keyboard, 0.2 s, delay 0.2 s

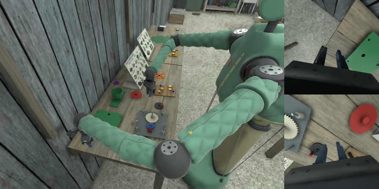R 71 846 976, 0 100 0, -54 0 84, 30. L -296 822 497, 0 100 0, -9 0 100, 30. Base. Camera 944, 1 66 75, 100 -2 0

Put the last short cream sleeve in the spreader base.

R> d14 f1 w44 q6
